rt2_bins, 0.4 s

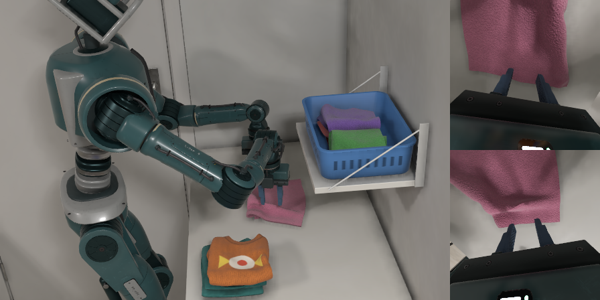R 454 -98 828, 5 8 -100, 88 -47 1, 40. L 483 91 811, -5 -11 -99, -94 33 1, 48. Base. Camera -25 -1564 1845, 20 85 -48, 96 -27 -8

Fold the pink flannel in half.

0 138 124 96 127 128 114 163 128 128 128 128 128 128 144 128 128 128
